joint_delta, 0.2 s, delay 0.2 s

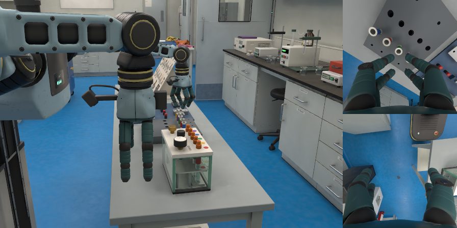R joints 22 109 -15 124 -71 87 117, 349 -382 279, 0 0 -100, 0 100 0, 112, tips 19 -66 131, 19 66 131, -19 66 131, -19 -66 131. L joints 88 65 -98 78 92 -78 -34, 513 428 132, 2 -3 -100, -69 73 -3, 21, tips 19 18 131, 19 -19 131, -19 -18 131, -19 19 131. Torso joints 731. Base. Camera 375 -918 540, 6 95 -32, 100 -7 0

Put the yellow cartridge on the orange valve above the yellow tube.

R499500508497504507500500 L493494462362530524471499t500500500i500500500m500500500r500499499 T496
